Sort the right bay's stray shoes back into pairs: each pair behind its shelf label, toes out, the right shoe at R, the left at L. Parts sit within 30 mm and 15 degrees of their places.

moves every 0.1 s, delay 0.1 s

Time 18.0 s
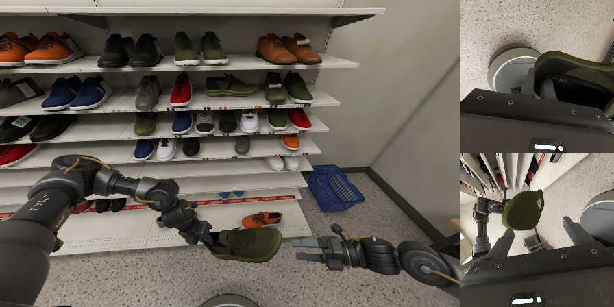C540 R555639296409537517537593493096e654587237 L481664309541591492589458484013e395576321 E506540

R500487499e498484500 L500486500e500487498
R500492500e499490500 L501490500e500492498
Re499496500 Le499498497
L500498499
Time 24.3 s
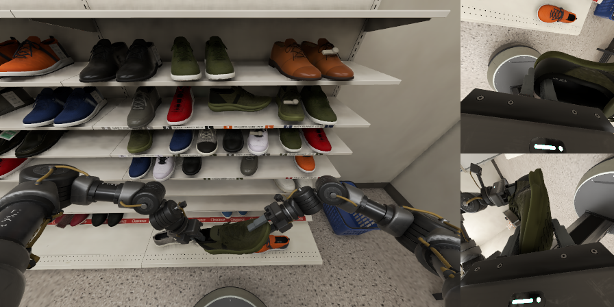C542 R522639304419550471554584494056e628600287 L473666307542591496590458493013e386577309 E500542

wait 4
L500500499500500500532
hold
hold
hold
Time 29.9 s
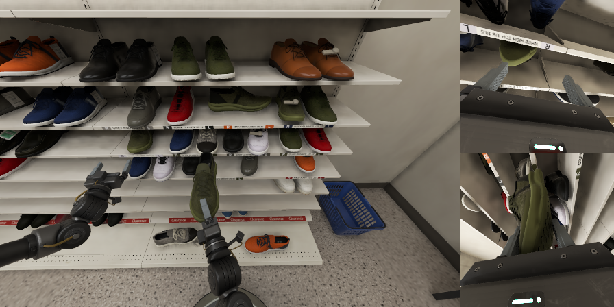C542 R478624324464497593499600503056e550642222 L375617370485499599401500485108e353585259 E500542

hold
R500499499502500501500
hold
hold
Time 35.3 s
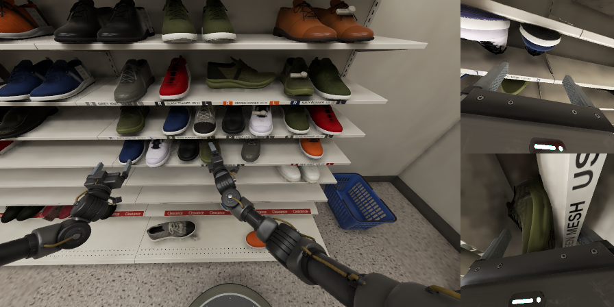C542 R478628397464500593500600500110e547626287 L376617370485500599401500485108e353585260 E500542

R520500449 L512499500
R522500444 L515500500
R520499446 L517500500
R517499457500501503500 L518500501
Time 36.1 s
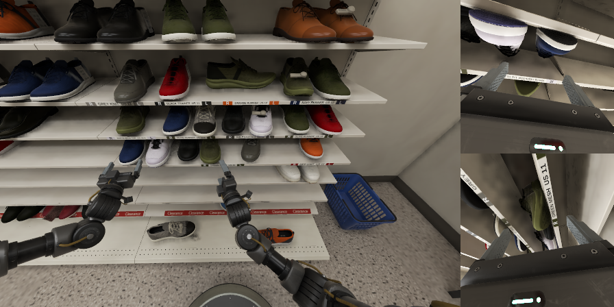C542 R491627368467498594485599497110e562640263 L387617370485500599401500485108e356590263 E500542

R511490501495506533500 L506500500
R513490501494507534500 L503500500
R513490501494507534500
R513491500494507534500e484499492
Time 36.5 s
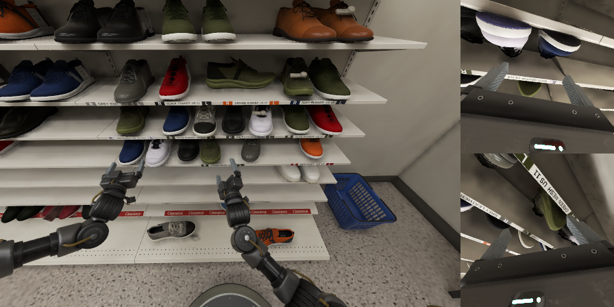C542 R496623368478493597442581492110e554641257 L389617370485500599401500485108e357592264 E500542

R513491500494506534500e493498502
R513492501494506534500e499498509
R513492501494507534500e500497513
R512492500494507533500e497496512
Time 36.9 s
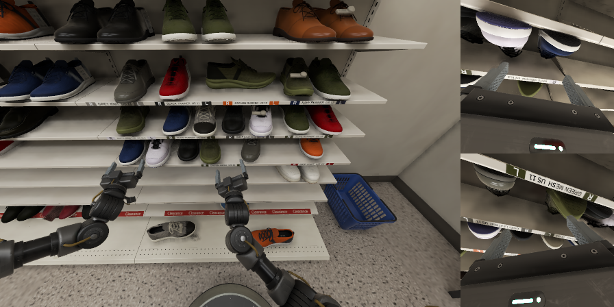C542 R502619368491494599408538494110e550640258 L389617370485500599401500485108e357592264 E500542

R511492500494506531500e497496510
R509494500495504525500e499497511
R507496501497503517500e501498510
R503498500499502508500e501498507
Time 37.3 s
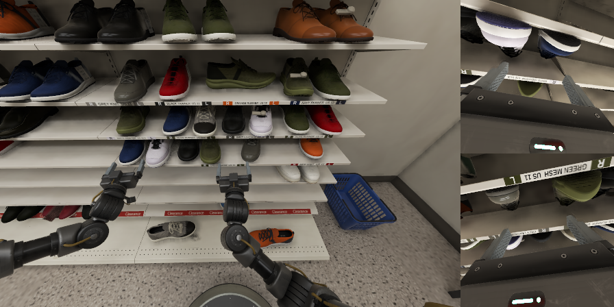C542 R505617368498499600400505498110e550639261 L389617370485500599401500485108e357592264 E500542

R501499500
hold
hold
hold
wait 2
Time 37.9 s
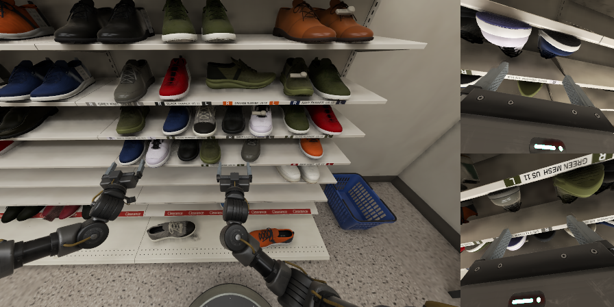C542 R506617368500500600400500500110e550639263 L389617370485500599401500485108e357592264 E500542

hold
L501500500
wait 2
L500500499
hold
R500498500 L500498500
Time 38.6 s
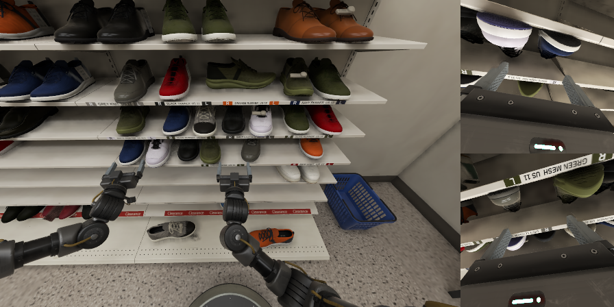C542 R506617368500500600400500500110e550639263 L390617370485500599401500485108e358592264 E500542

R500492500e499493500 L500493500e499491501
R500485500e499484500 L500485500e499483501
R500477500e499478500 L500477500e499477500
R501473499e499477501 L500472500e498475499
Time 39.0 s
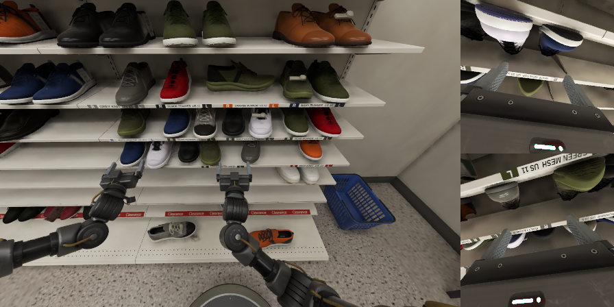C542 R506616369500500600400500500110e550640263 L389617370485500599401500485108e357592264 E500542

R501473500e499477501 L500472500e498475499
R500477500e499478500 L500476500e499477499
R500479500e499478500 L500479500e500478500
R500479500e500478500 L500479500e500478500
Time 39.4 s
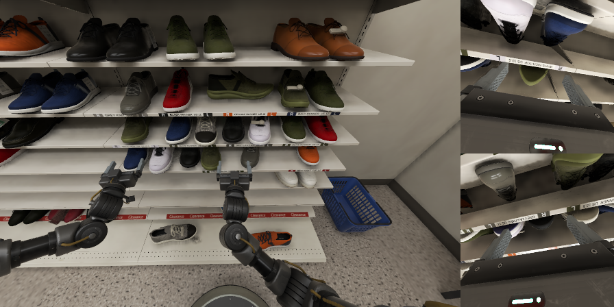C542 R506615368500500600400500500110e550640263 L389615370485500599401500485108e357592264 E500542

R500477500e500477501 L500477500e500477500
R500478500e500478500 L500478500e500478500
R500479500e500479500 L500479500e500479500
R500483500e501479499 L500483500e501481500
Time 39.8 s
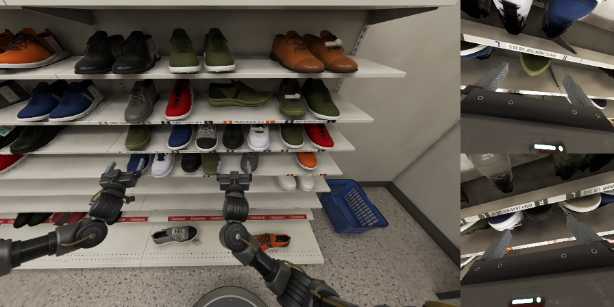C542 R506615369500500600400500500110e550640263 L389615370485500599401500485108e357592264 E500542

R500490500e502484499 L500490500e502486500
hold
hold
hold
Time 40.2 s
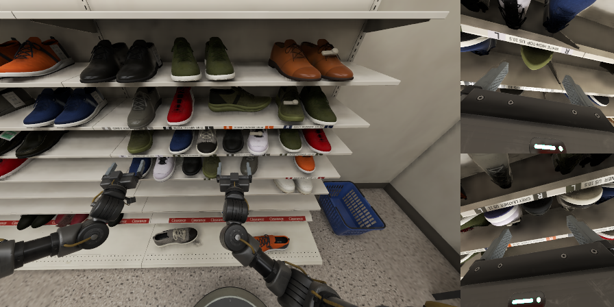C542 R506617369500500600400500500110e550639263 L389617370485500599401500485108e357592264 E500542

hold
hold
R501499509 L500499507
R500499520 L499499516
R500500534499500501500 L497498526
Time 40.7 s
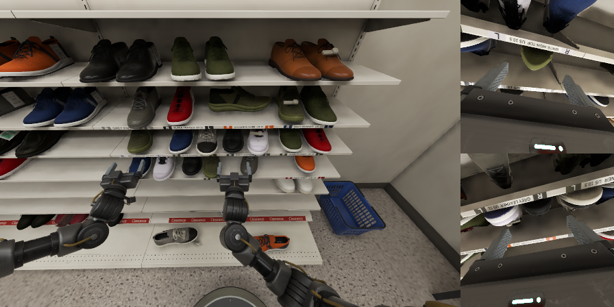C541 R506617370500500600400500500110e550639264 L389617371485500599401500485108e358592265 E500542

R500500543 L496498532500501500500
R500499544 L496499532
R500499541 L496499530
R501499535 L496499527
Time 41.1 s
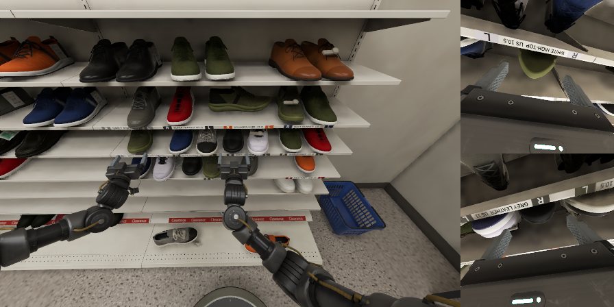C542 R505617387500500600400499500110e548632277 L388617384486500599401500486108e361592272 E500542

R501499530 L497499525
R500500525 L497499521
R500500520500499500460 L498500515500500500460e505498511
R500499511500499500460 L498500508500500500460
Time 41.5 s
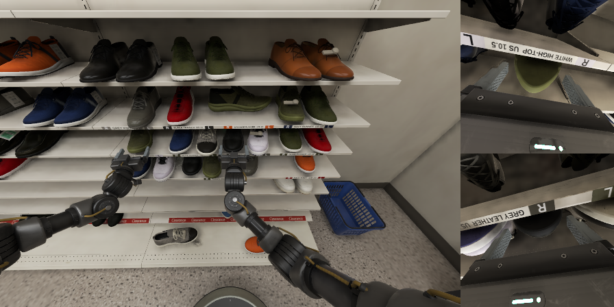C542 R505617399500500600400499500110e546628284 L386617394485500599401500485108e364593277 E500542

R501499504500500500460 L500499503500500500460
R500499500500500500460 L501499500500500500460
R500499499500500500490 L501499499500500500460
R500499499500500500490 L500499499500500500490
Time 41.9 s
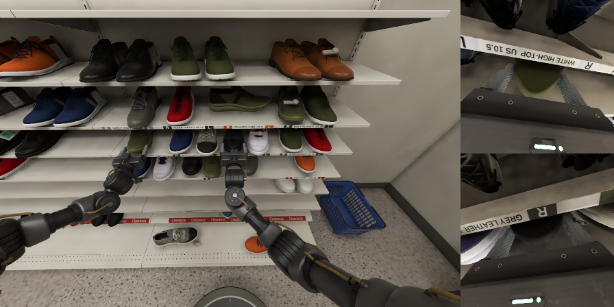C542 R505617402499500600400499499096e546627285 L386617395486500599401500486088e364592278 E500542

R500499498500500500490 L500499498500500500490
R500499490e504504496 L501499492500500500490
R500499480e506508489 L503499485
R501499469e507513481 L504499476
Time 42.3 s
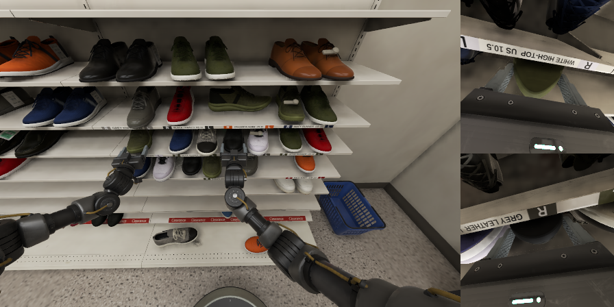C542 R505617400499501600400499499096e546628284 L386616394486500599401500486088e364592277 E500542

R500499464 L504499471
R500499468 L504499474
R500499477501500500514 L502499482500500500523
R501500488 L501499491
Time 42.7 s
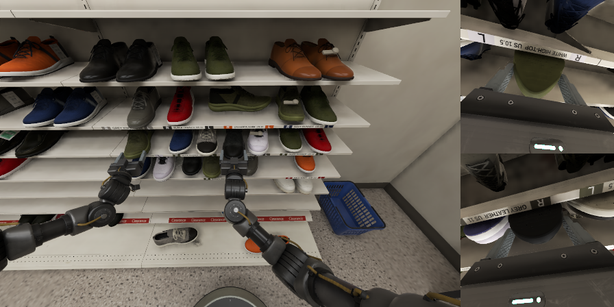C542 R505617387499501600400499499096e549633276 L388617384485500599401500485088e361592271 E500542

hold
hold
R500500500500500498500 L501501500500500501500
R500500497500500491500 L501501497499500508500
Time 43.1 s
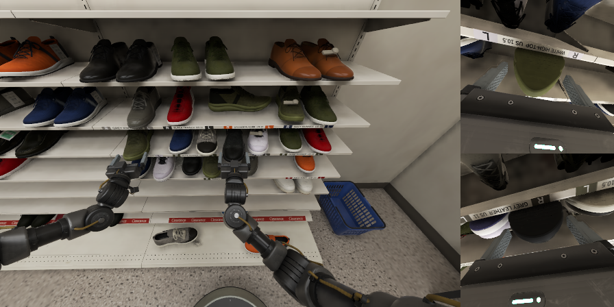C542 R506617384499500600400499499110e549634274 L388616382485500599401500485110e360592270 E500542

R500500493500500482500 L502500493497500518500
R500500490500501471500 L501499491496501530500
R500500490500501461500 L501499491497503539500
R500500495501501456500e513497512 L501499494498505544500e495492499
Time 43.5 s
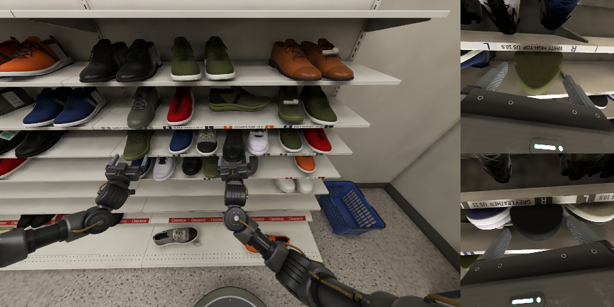C542 R505617382500500600403524500110e551634274 L388617380486500599404476486110e359591269 E500542

R500499499501501455500e513494516 L501500498498506545500e495489501
R501499501502501454500 L500499501499507546500
R500499501502501455500 L500500501499507545500
R500500502502501458500 L500500501499507542500
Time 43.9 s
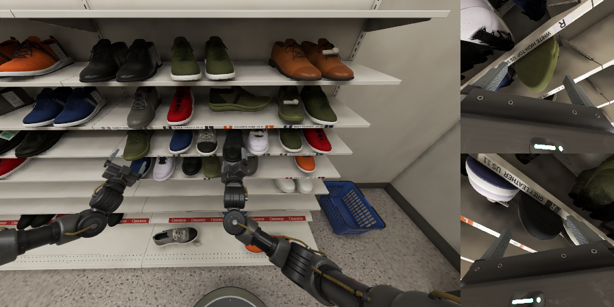C542 R505616380500498600436577502110e556633279 L389616378495497600437423494110e357587268 E500542

R500500505501501463486 L500500504500506536486
R501501513502501471500 L498500513501504529500
R501501521503501480475 L497500521501502521476e505497514
R500501524503501486500 L497499524501500514500e507499517
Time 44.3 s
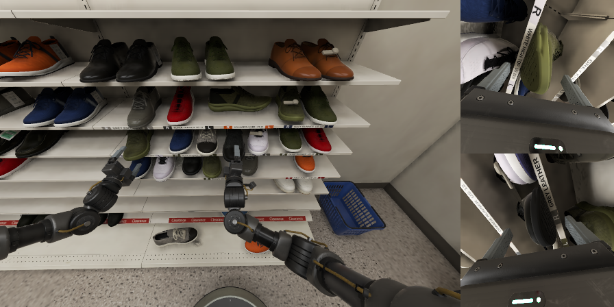C542 R506617384500494600488599506090e558629286 L388616382505497600488401498089e356584271 E500542

R500501521502501491460 L497499521501500509460
R500500512502500495460 L498500512501500505460
R500499504501500498460 L499499504501500502460
R500499500500500500460 L500499499500500500460
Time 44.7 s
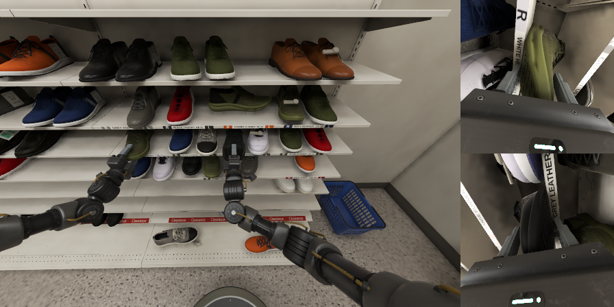C542 R506617391500491600500600509055e557626289 L387616389506496600500400496057e359584274 E500542

R500499500500500500490 L500499499500500500490
R500499500500500500490 L500499500500500500490
R500499500500500500490 L501499500500500500490
hold
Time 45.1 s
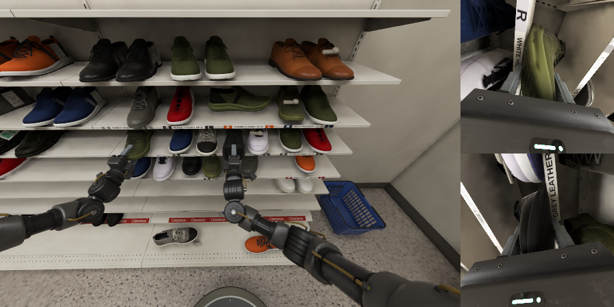C542 R506617391500491600500600509055e557626290 L387616389506496600500400496056e358584274 E500542

hold
L500499500500500500500
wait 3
R500498487 L502498488
R500496473 L504496474
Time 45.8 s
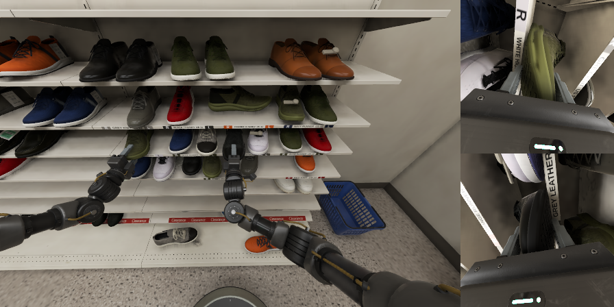C542 R506617391500491600500600509055e557626290 L387616389506496600500400496056e358584274 E500542

R500496455e510513481 L507496457
R500497443e507519468 L508496446
R500498436e499527448 L509498440
R500498435e492529435 L509498438
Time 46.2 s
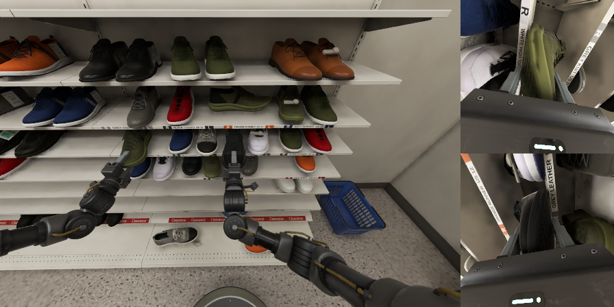C542 R505616375500492600500600508055e560632281 L389615373506497600500400497056e353581265 E500542

R501497435e492524434 L510498438
R501497434e493518432 L510498437
R501496435e496513436 L510497438
R500496436e497508436 L510496438e495504468
